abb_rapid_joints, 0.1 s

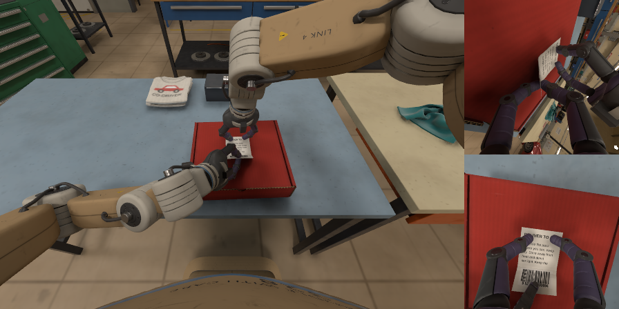R joints 117 -12 -123 74 -56 17 -99, 486 -18 81, 29 4 -96, 14 -99 0, 27, tips 0 -22 146, 0 22 147. L joints 46 18 -81 127 14 -81 -114, 400 -15 89, 72 -45 -53, 60 2 80, 0, tips 0 5 146, 0 -8 146. Torso joints 423. Base. Head 0 52. Camera 103 1 485, 61 0 -79, 0 -100 0
T_ROB_R: MoveAbsJ [116.9,-12.1,-123.3,73.6,-55.7,16.6,-98.8], vmax, fine, tool0;
T_ROB_R: g_MoveTo 27.5;
T_ROB_R: Set_thumb [0.0,-22.2,146.1];
T_ROB_R: Set_index [0.0,21.8,146.5];
T_ROB_L: MoveAbsJ [46.4,18.3,-80.6,127.0,14.2,-80.9,-113.7], vmax, fine, tool0;
T_ROB_L: g_MoveTo 0.0;
T_ROB_L: Set_thumb [0.0,4.8,145.6];
T_ROB_L: Set_index [0.0,-7.5,145.9];
Set_torso [423.4];
Set_base [0.0,0.0,0.0];
Set_head [-0.1,52.0];

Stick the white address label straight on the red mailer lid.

T_ROB_R: MoveAbsJ [116.5,-12.3,-123.6,73.3,-55.5,16.5,-98.9], vmax, fine, tool0;
T_ROB_R: g_MoveTo 28.3;
T_ROB_R: Set_thumb [0.0,-22.7,146.5];
T_ROB_R: Set_index [0.0,21.9,146.9];
T_ROB_L: MoveAbsJ [44.8,17.9,-78.5,127.2,13.9,-81.1,-115.6], vmax, fine, tool0;
T_ROB_L: Set_thumb [0.0,2.8,145.1];
T_ROB_L: Set_index [0.0,-3.5,144.4];
Set_base [-0.1,0.0,0.0];
